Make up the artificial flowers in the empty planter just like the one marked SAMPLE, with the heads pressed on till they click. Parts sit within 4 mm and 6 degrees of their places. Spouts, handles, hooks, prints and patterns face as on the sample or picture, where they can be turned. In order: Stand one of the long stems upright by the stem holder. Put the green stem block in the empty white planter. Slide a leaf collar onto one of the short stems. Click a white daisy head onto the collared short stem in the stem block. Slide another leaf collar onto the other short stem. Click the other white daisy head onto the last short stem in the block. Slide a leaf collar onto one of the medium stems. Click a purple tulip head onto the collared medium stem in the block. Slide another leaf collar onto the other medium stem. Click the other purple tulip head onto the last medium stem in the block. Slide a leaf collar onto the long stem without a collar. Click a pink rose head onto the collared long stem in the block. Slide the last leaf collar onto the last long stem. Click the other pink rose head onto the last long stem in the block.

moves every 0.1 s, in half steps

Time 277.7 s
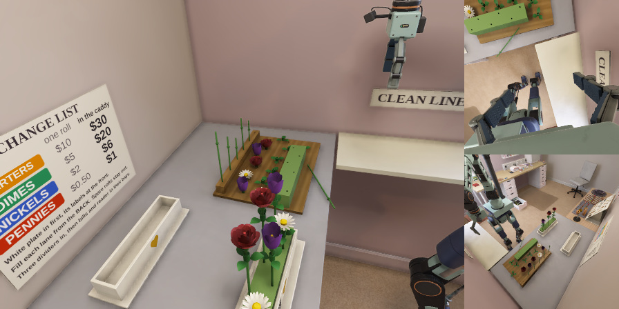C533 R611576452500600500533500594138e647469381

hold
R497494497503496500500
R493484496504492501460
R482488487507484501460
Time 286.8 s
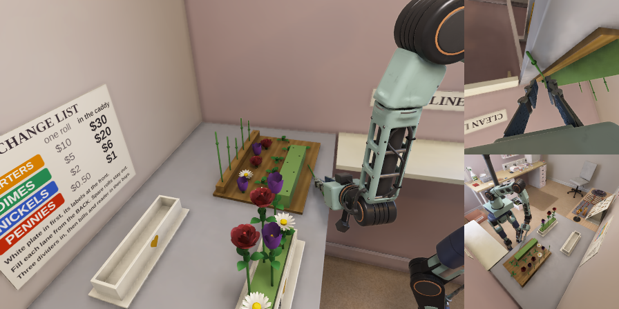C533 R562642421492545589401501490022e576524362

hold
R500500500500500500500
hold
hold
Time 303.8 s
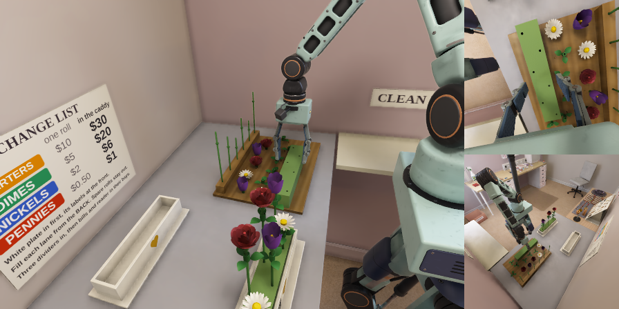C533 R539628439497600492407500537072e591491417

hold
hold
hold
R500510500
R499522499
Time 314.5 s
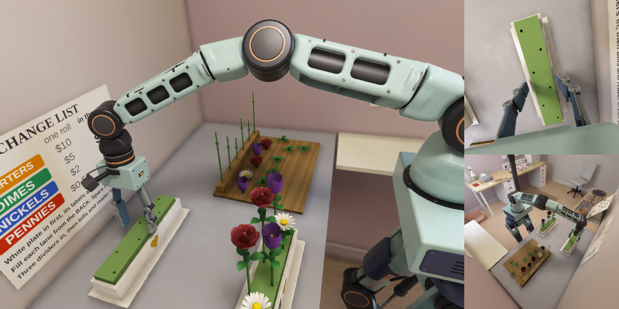C533 R432628377498600492405500532065e517531386

R568446532501508499460
R584458540500508497466
R592470545499508499500
R591476548500508497500
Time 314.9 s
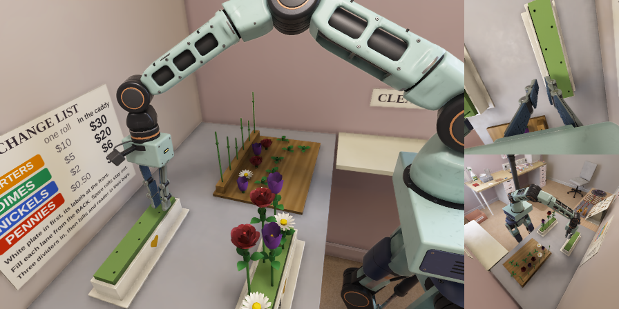C533 R448619385497600493407500537019e530512395

R593482552500510497500
R590486552500510497500
R590488557501510496500
R587490557501510496500
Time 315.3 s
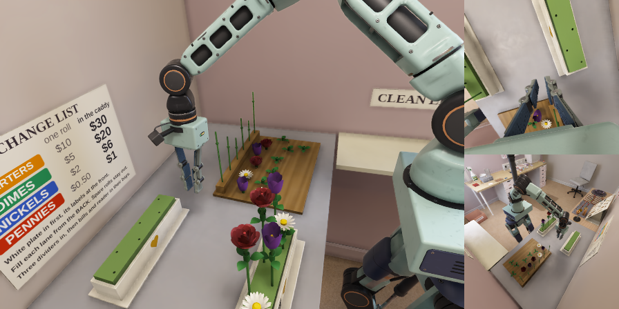C533 R469615396498600494410501544019e545499400

R589494559500512497500
R589496562500512497500e562468520
R586496564503512497500e561472519
R584498566503512497500e558476513
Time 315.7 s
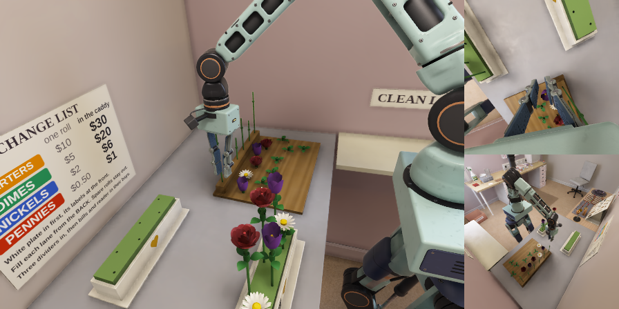C533 R488614409498600495415501552019e559491404

R584500566501512499500e554480509
R583502567500512497500
R581504571500512497500
R581504571501512499500
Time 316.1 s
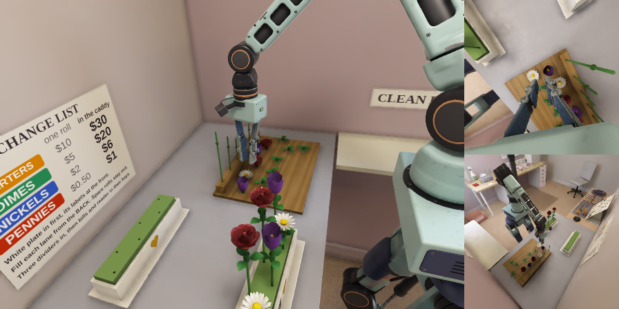C533 R506614424499600496420502560019e571487406

R579506571503512497500
R577508573503512497500
R574510576501512499500
R577510579501512499500
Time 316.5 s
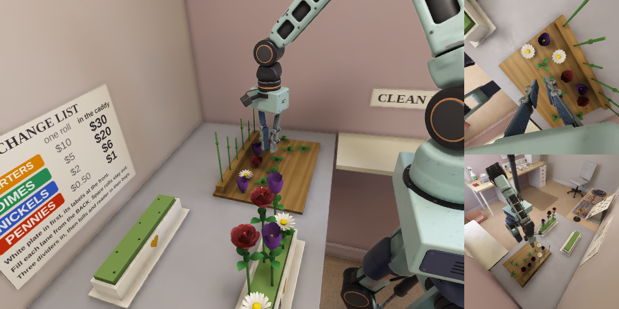C533 R523616439499600497426501567019e580486409

R573512577501512499500
R570516580503512497500
R569518581503512497500
R567520580501510499500
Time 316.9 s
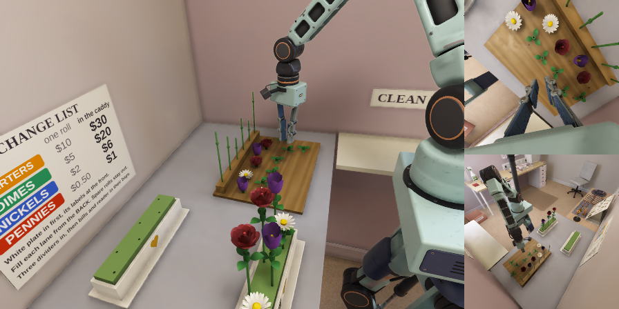C533 R539619456500600498432502573019e586489414

R567524583503510500500
R561528580503508500500
R554534578501508499500
R549540573501508499500
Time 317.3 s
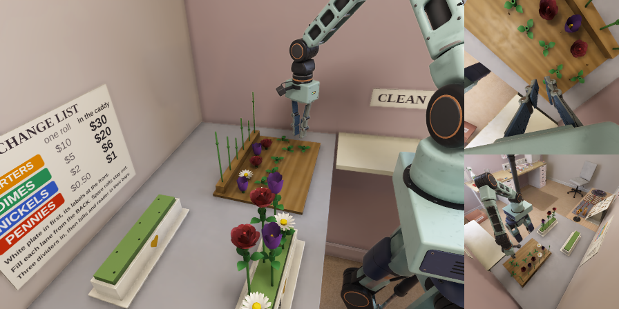C533 R553625473500600498437501578019e592497423

R538544558503506500500e517542537
R525544540503504500500e511538531
R511536520
R503526509503502500500
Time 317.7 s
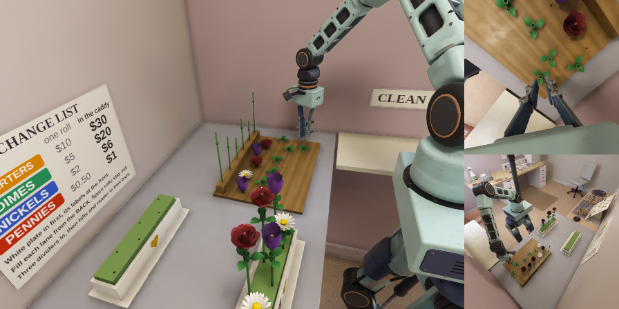C533 R559634483500600499440501580019e595505430

R501512501
R501504499501500499500
hold
hold
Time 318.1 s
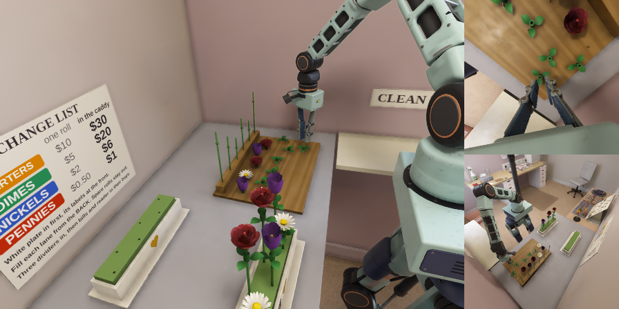C533 R559636483500600500440501580019e594506430

hold
R499510496
R499522493
R499530493
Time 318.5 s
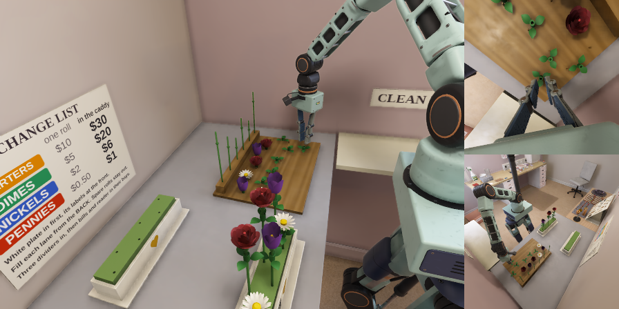C533 R559638482500600500440500580019e594507430

R500532497
R500528500
R500520500
R500510500
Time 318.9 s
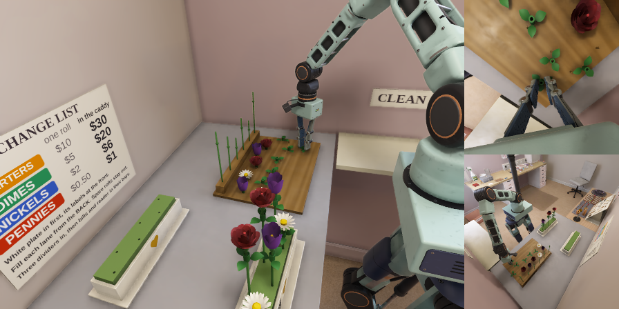C533 R559644482500600500440501580019e593510433

hold
R500502500500500500491
R500502500500500500491
R500502500500500500491
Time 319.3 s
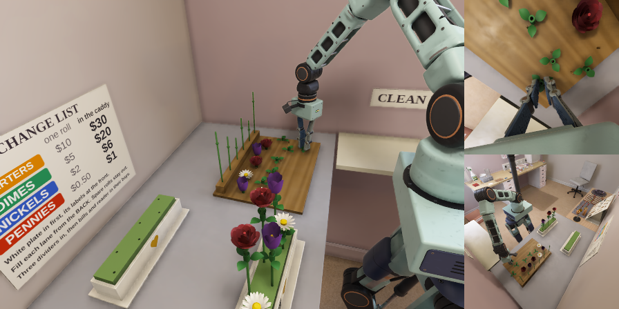C533 R559645482500600499440501580010e593510433

R500500500500500500490
hold
hold
hold
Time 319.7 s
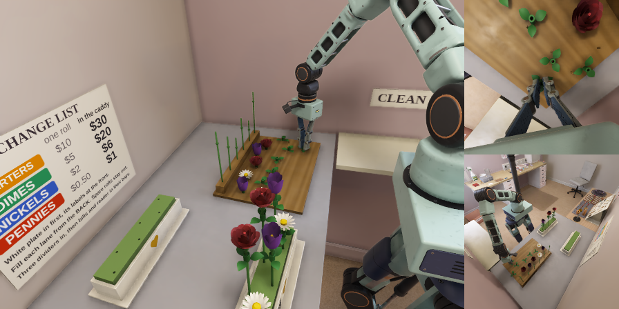C533 R559645482500600499440501580010e593510433

hold
hold
hold
R500482500
R497462500500504500500
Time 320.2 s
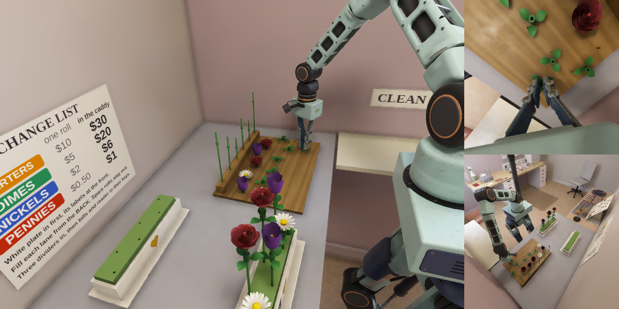C533 R559643482500600500440501580010e593509432

R486436494500514500500
R469422488500524500500
R451418481500532500500
R439428478499536499500
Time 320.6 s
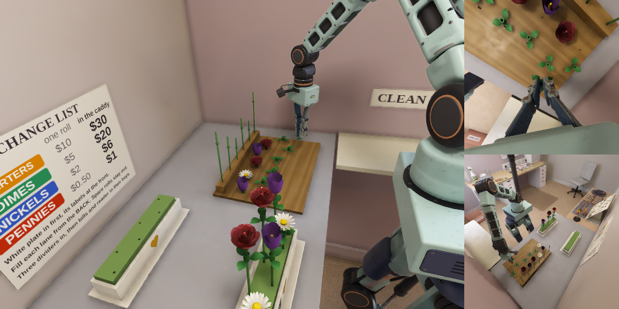C533 R553628480500600500454500589010e590500425

R432438477497536500500
R431448475499536501500
R431456475500536500500
R431460475500538500500
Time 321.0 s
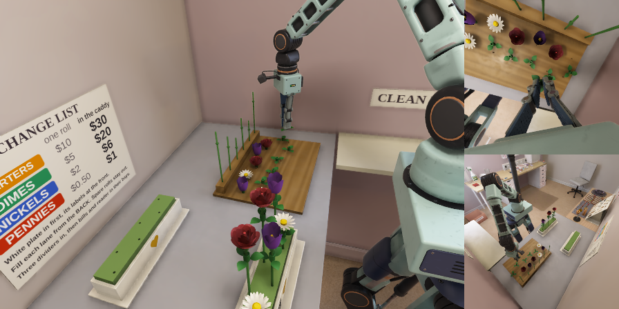C533 R538616475500600500480500598010e581494419

R430464477500538500500
R430466474499538501500
R430470474499536501500
R424472474500536500500
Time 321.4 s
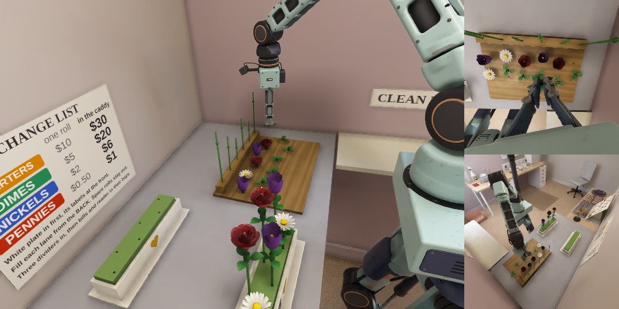C533 R523609469500600499509501600010e573493414

R420476472500538500500
R418480471500538500500
R413484468500536500500
R413494468500532500500
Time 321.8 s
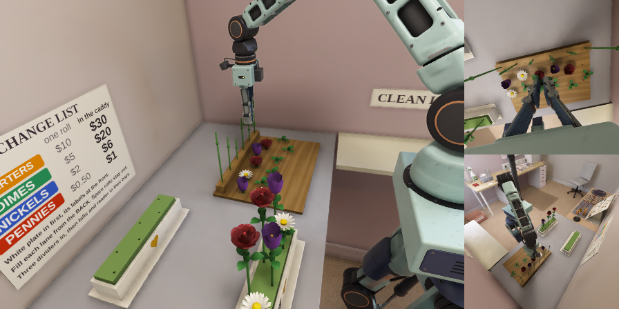C533 R505604464501600499536500593010e562495410

R422514472500528500500
R444528480500522503500
R470530490500512503500e483520508
R493524499
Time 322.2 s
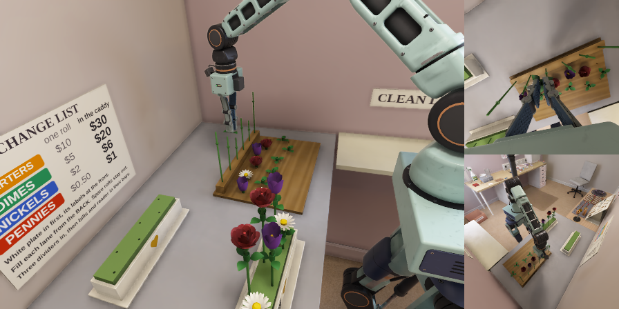C533 R492608459500600499551501586010e553500410

R500514500
R500506500500500500500
hold
hold
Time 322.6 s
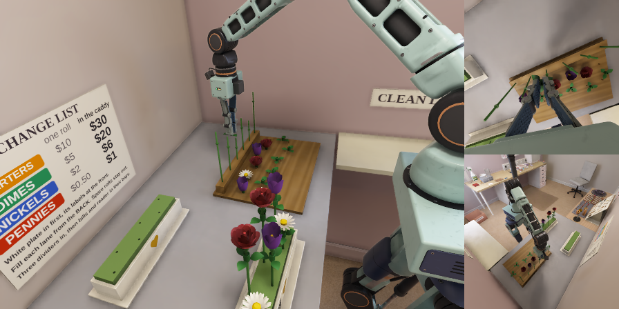C533 R492610459500600499551501586010e553501411

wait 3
R501500501
R506502506
R507506507
R508506506
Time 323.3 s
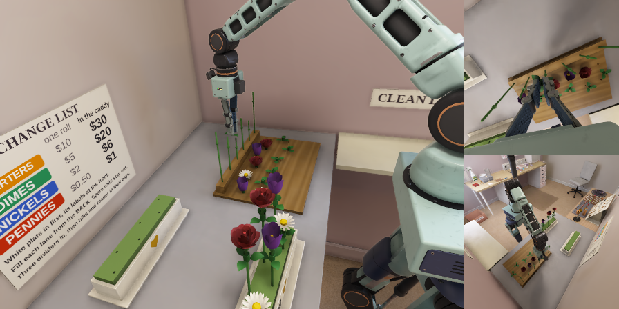C533 R493611460500600499551501586010e554501411

R508506506
R506504506
R504506504
R504506504
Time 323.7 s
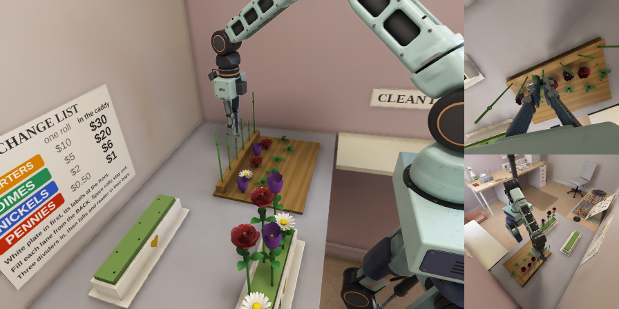C533 R494612461500600499551501586010e554501412

R506506503
R504504501
R501504501
R501504501
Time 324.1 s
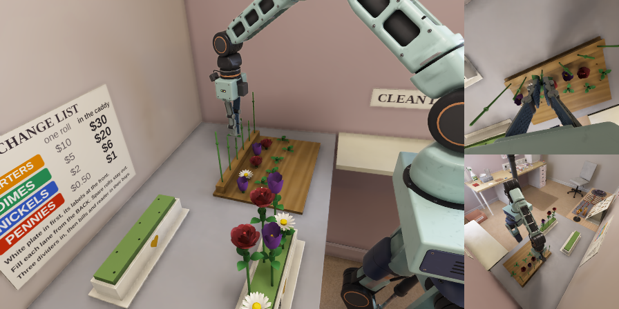C533 R495613462500600499551501586010e554502412

R501506501
R501508501
R500510500
R500512500
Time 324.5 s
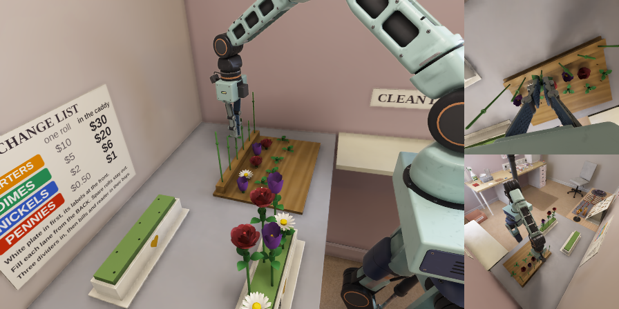C533 R495615462500600499551501586010e554502413

R500512500
R500512500
R500512500
R500512500
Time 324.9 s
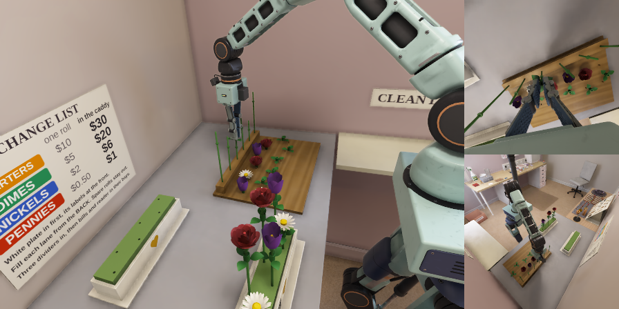C533 R495617462500600499551501586010e553503413

R500512500
R499512501
R499512501
R499512501
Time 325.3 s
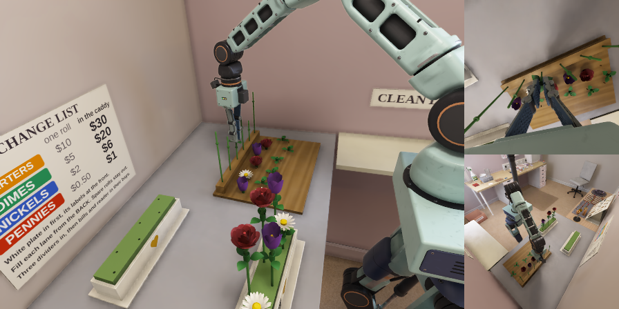C533 R495619462500600499551501586010e553505414

R500514500
R500514500
R500512500
R499512501
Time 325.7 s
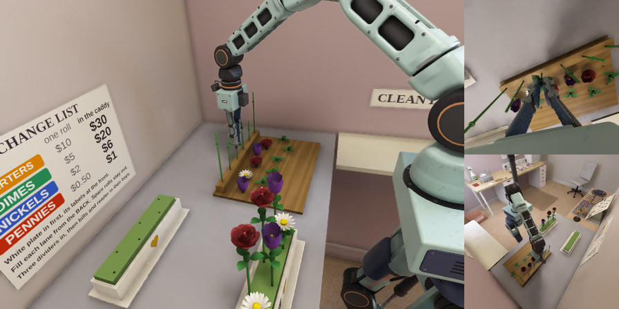C533 R495622462500600499551501586010e552506415

R499512501
R499512501
R501512501
R501512501
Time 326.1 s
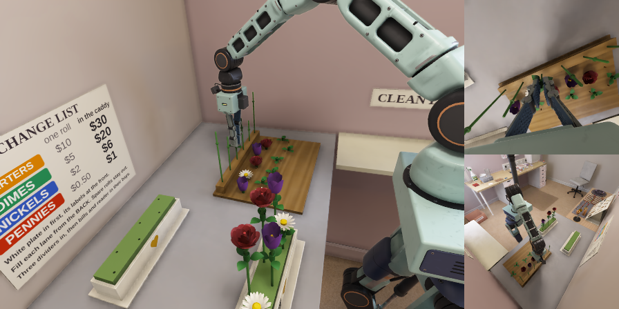C533 R495624462500600499551501586010e552507415

R500512500
hold
hold
R500506500
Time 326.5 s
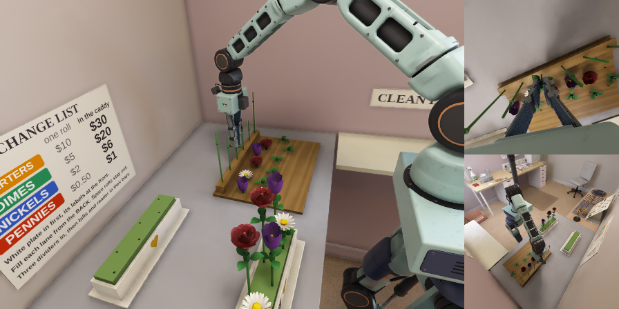C533 R495624463500600499551500586010e551507415

R499502501500500500510
R499500501500500500509
hold
hold
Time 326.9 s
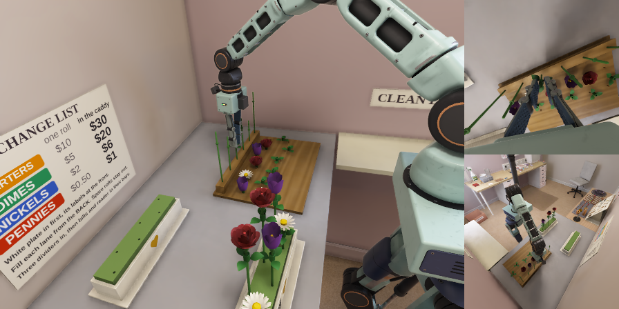C533 R495624463500600499551500586018e551507415

hold
hold
R500486500
R500468500
R500450500500498500500
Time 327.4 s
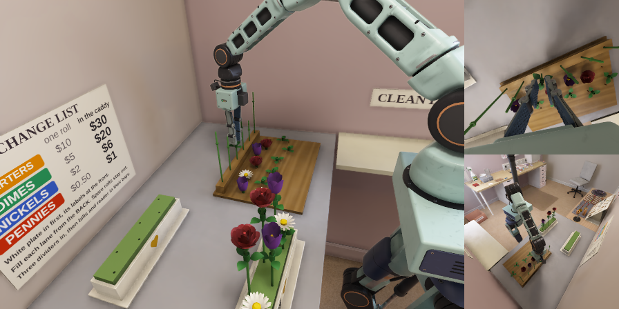C533 R495620463500600499551500586019e552506414

R504442496500494503535
R516446482499484507500
R530456468497474511500
R537474461497470514500
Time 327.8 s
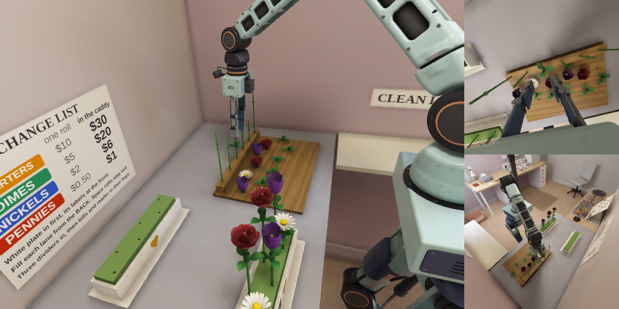C533 R499609458494600498538504592048e560496411

R536492456497468514500
R529512458497468514500
R522526462500468514500
R516536470500470514500
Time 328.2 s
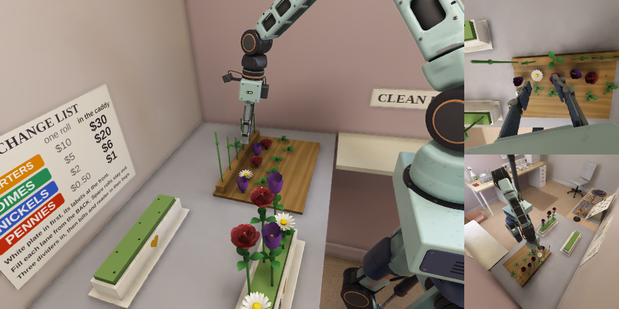C533 R505612449483599496514507599054e571490409

R510544473500468514500
R504550479501468516500
R499552482503470517500
R494554486504472516500
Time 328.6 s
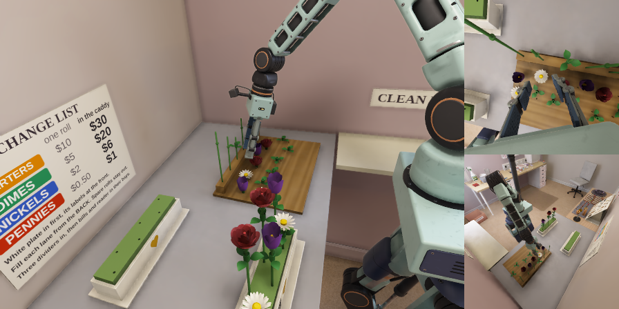C533 R505623444473596492490505599054e576493416

R492554489503474514500
R492552491503476511500
R492544497504482510500
R494534497504490507500
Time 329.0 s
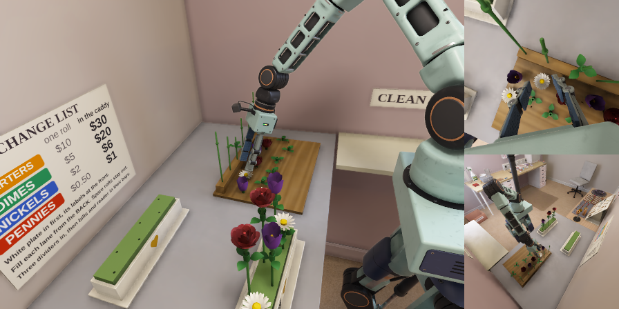C533 R503634443467594490474501597054e579502424

R496522499501494504500
R499510499
hold
hold
R500500500
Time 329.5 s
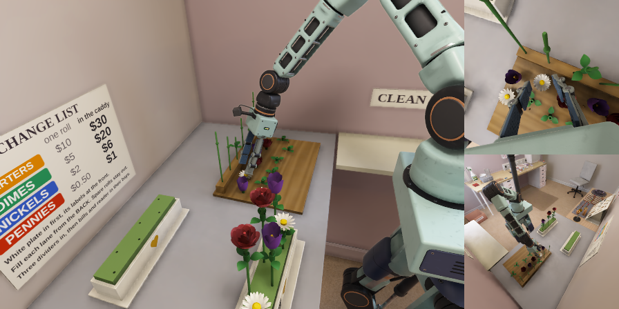C533 R503636443466593490472500596054e579504426

hold
hold
R499512499
R497522497
R497530497
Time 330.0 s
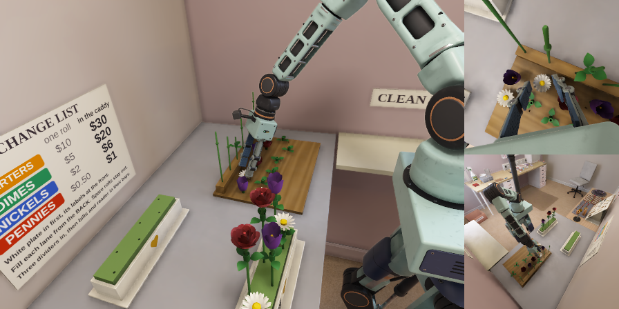C533 R502639442466593490472501596054e578505427

R500530500
R501526499
R500518500
R500510500
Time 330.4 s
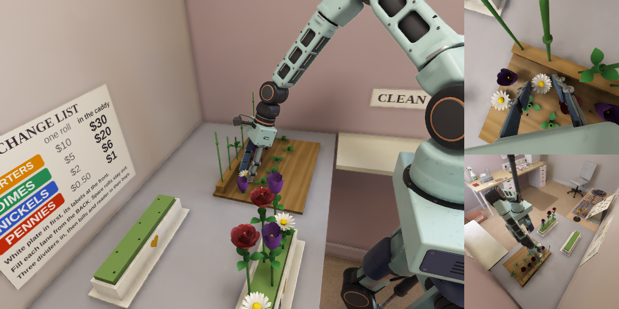C533 R502644442466593490472501596054e576509429

hold
hold
R501500499500500500469
hold
R500500500
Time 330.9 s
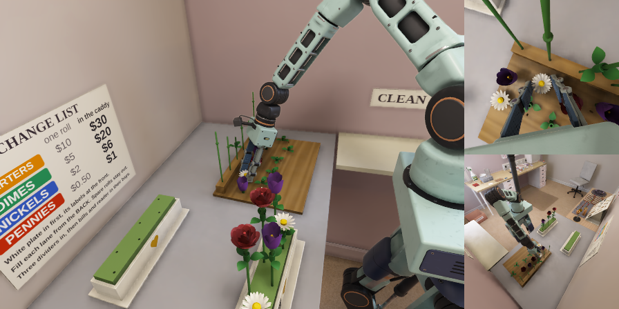C533 R503644442466593490472500596047e576509429

hold
hold
hold
hold
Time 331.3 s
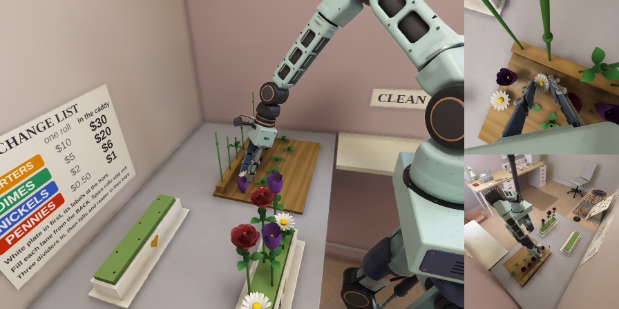C533 R503644442466593490472500596033e576509429

hold
R500484500
R499464501500502500500
R499438504500512500500
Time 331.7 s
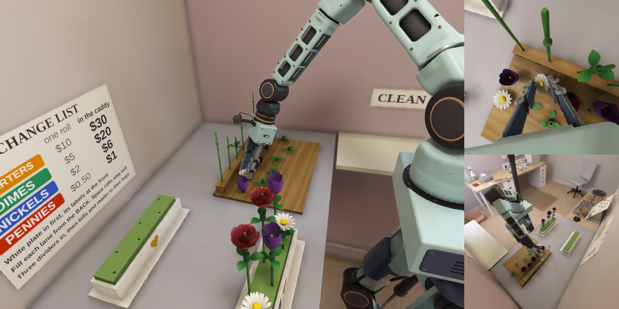C533 R502640442466593490473500596032e577507428

R496420510500522497500
R493412518500530497500
R490416524499534499500
R488420531500534500500
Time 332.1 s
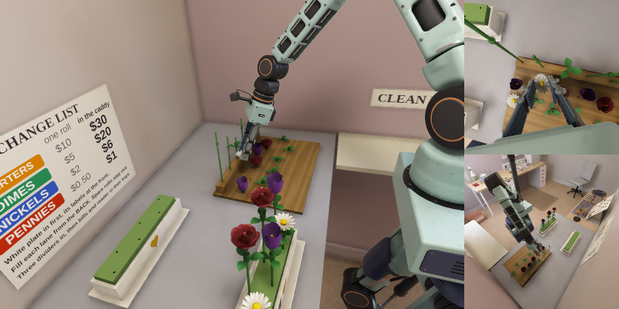C533 R501623446466594497494501600032e578494417

R484424538500534500500
R481432546500534500500
R478440555501532501500
R480464554500524503500
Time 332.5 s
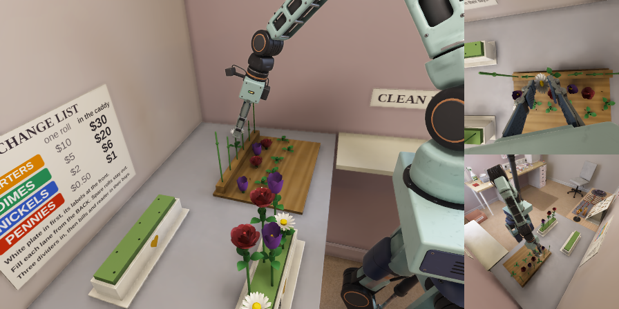C533 R498608456466594506519501598032e576488409

R483488545500518503500
R490510527501510501500
R497518508
R500512500
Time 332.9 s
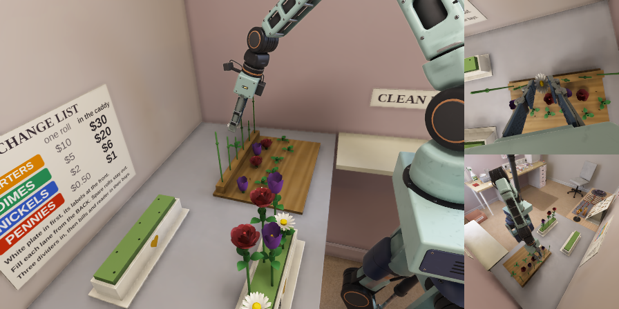C533 R495608462466593509527501596032e573490410

hold
hold
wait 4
R500502500
R500506500
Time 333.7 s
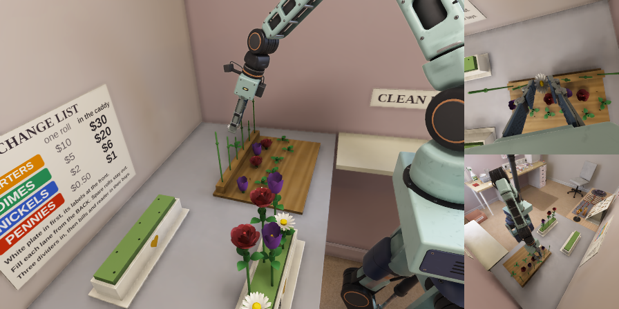C533 R495608462466593509527500596032e573490411

R500510503
R500510503
R501508501
R501508501
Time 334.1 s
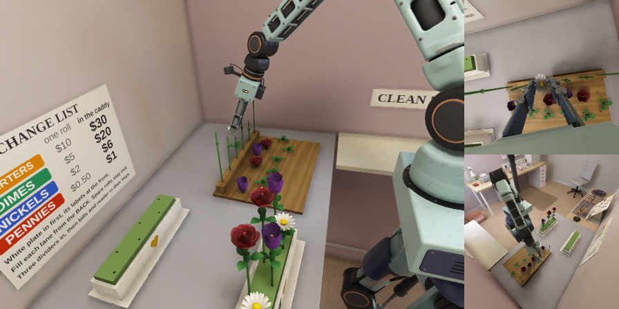C533 R495610462466593509527500596033e573491412

R501510501
R500510500
R500508500
R500508500
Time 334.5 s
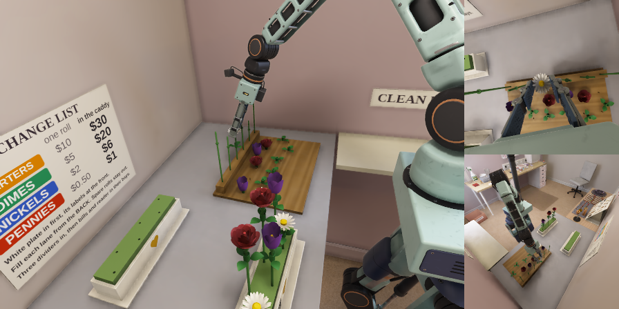C533 R496612462466593509527500596041e572492412

R500510500
R500510500
R500510500
R500510500
